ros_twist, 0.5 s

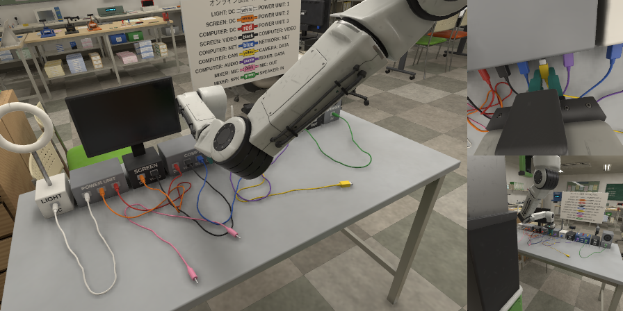R 821 153 848, 21 0 -98, -1 -100 0, 16. Base. Camera 38 461 1371, 76 -37 -53, -48 -88 -7

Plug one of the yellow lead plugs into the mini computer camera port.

twist: {linear: {x: 0.015, y: -0.010, z: 0.000}, angular: {x: 0.00, y: 0.00, z: 0.00}}
gripper: {position: 0.000}
cmd_vel: {linear: {x: 0.000, y: 0.000}, angular: {z: 0.000}}
